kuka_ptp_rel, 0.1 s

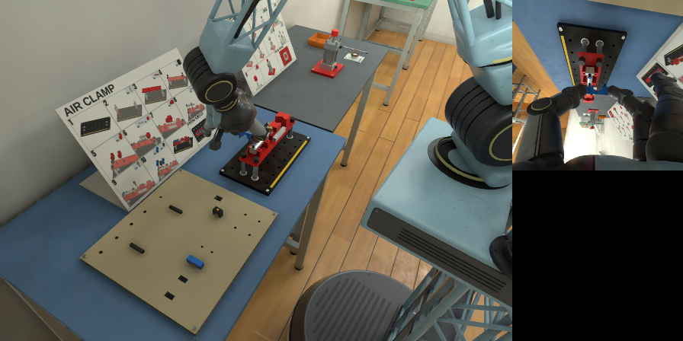R joints -39 30 -9 123 -39 46 50, 549 129 1018, 12 -53 -84, 98 22 0, 35, tips 0 -32 175, 30 98 174, 0 27 178, -30 99 174. Torso joints 585. Camera 109 683 1547, 42 -60 -68, -79 -61 5

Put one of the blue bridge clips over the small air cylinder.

PTP_REL {A1 -2.16, A2 2.31, A3 -1.69, A4 -0.27, A5 -2.39, A6 3.58, A7 3.10}
GRIP(20.6)
